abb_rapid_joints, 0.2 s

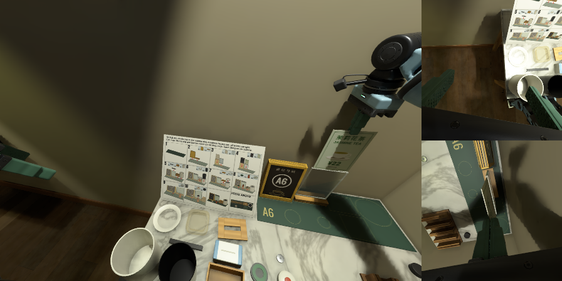R joints 120 41 -83 62 86 -108 -66, 593 -382 375, -1 -8 -100, 100 -6 0, 0. L joints 145 99 -92 130 -78 94 -166, 343 421 393, 39 -15 -91, -35 -94 0, 110. Torso joints 461. Base. Camera 165 10 633, 78 9 -62, 12 -99 0
T_ROB_R: MoveAbsJ [120.2,40.9,-82.5,62.0,86.3,-108.4,-65.9], vmax, fine, tool0;
T_ROB_R: g_MoveTo 0.0;
T_ROB_L: MoveAbsJ [144.7,98.5,-92.0,129.7,-77.9,93.9,-166.0], vmax, fine, tool0;
T_ROB_L: g_MoveTo 110.0;
Set_torso [461.2];
Set_base [0.0,0.0,0.0];

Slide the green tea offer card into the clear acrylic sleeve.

T_ROB_R: MoveAbsJ [119.8,40.8,-82.4,62.4,86.2,-108.0,-65.4], vmax, fine, tool0;
